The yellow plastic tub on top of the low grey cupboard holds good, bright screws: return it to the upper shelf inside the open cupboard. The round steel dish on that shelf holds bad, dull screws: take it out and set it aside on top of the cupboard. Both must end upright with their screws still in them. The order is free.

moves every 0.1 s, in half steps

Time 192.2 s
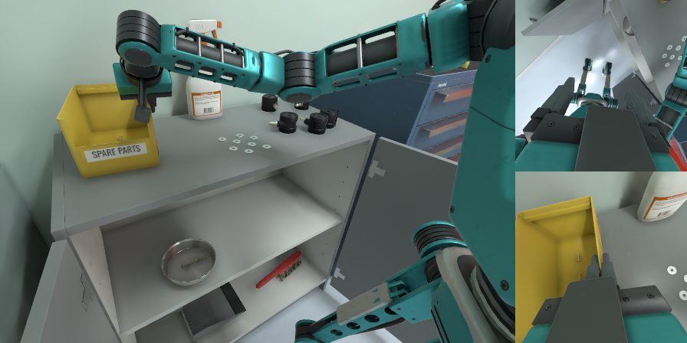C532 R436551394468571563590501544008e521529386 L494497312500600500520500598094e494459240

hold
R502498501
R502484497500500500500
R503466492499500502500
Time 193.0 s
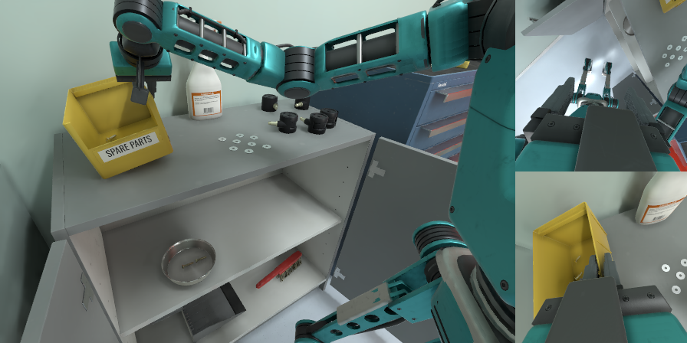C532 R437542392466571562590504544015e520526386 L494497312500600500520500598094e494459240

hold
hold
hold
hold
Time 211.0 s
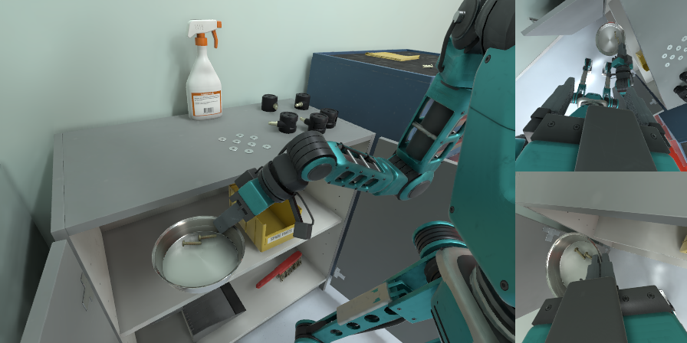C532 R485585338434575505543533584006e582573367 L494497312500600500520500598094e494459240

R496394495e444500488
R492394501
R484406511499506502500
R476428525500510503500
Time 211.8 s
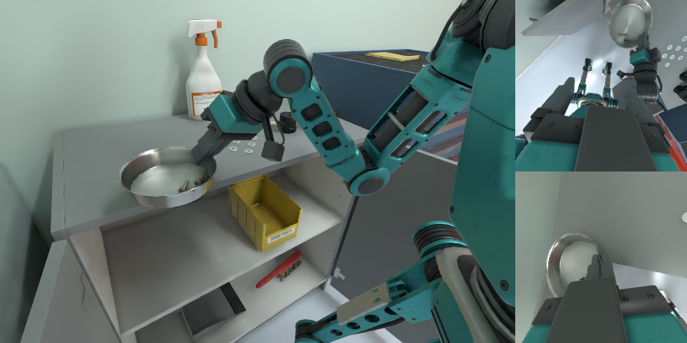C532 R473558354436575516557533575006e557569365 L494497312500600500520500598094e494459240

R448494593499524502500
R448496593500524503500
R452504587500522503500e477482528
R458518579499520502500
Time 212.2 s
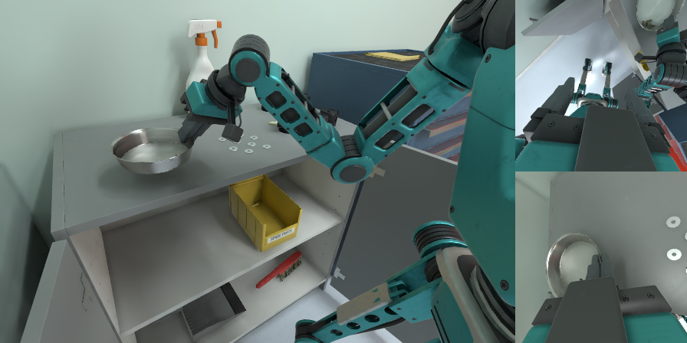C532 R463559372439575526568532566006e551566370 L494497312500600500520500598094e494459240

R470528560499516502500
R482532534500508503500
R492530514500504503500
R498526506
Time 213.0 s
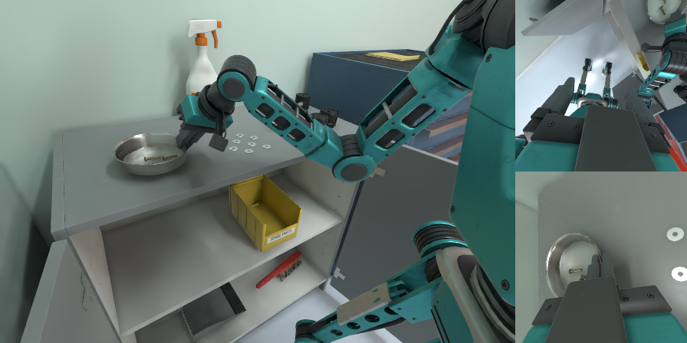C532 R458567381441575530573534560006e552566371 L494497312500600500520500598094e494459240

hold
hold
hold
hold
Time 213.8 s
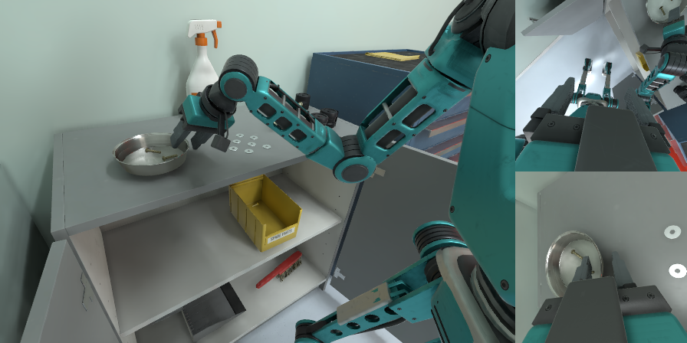C532 R460566380441575531573533560040e553566371 L494497312500600500520500598094e494459240

R539462474502502501500
R548452466505502504500
R553448460508502506500
R556448459510504507500
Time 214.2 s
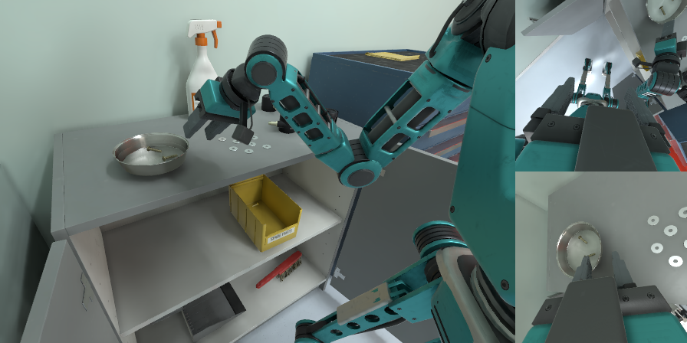C532 R469557374439572534573533560040e555567369 L494497312500600500520500598094e494459240

R552454461510506507500
R542460464511506508500e499502494
R532470471510504507500e498500499
R522480481506504505500
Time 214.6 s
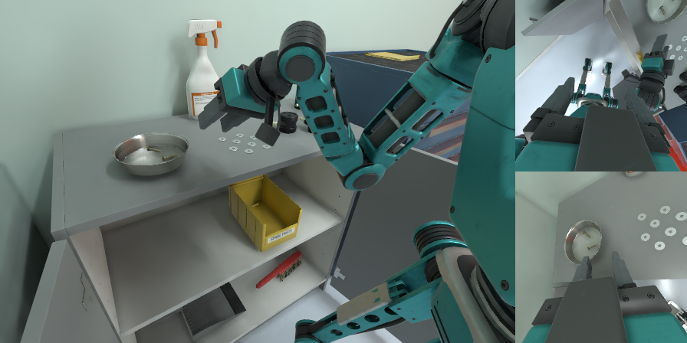C532 R480547365436565542573533560040e555568367 L494497312500600500520500598094e494459240

R510490490503502502500
R502498497
hold
hold
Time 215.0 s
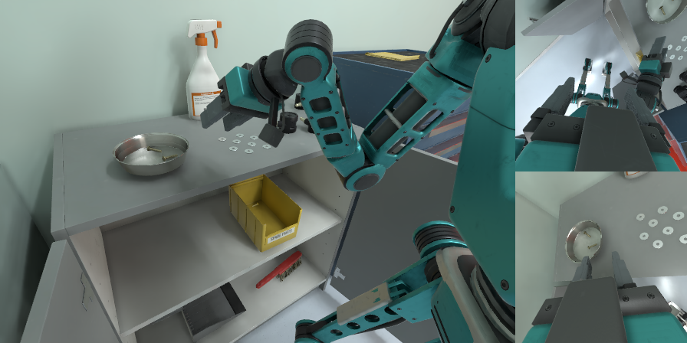C532 R480547365436564543573533560040e555568367 L494497312500600500520500598094e494459240

hold
hold
hold
hold
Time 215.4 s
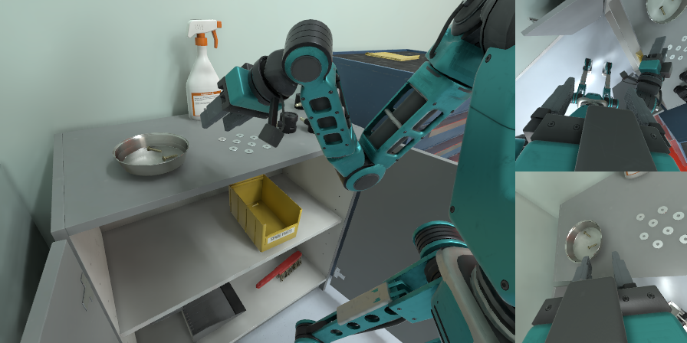C532 R480547365436564543573533560040e555568367 L494497312500600500520500598094e494459240

done
